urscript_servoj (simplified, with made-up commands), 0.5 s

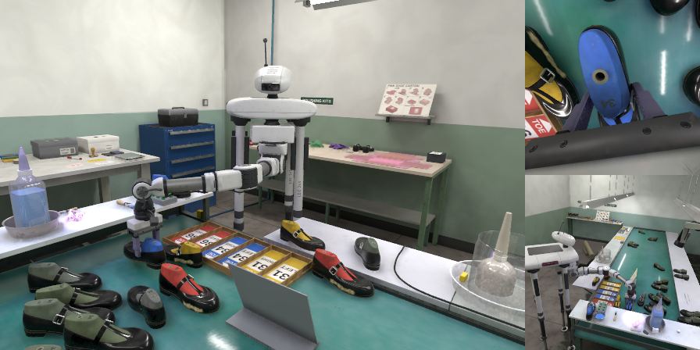R joints 17 93 95 63 85 87 -128, 674 -489 781, 1 0 -100, 74 -67 1, 62. Torso joints 522. Base. Camera 1774 -180 1326, -97 8 -24, 8 100 2
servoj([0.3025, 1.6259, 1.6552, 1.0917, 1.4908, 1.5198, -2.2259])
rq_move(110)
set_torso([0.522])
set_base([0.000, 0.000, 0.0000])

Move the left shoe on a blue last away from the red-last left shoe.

servoj([0.3332, 1.6256, 1.6542, 1.0617, 1.4906, 1.5195, -2.2122])
rq_move(133)
set_base([0.000, 0.000, 0.0001])
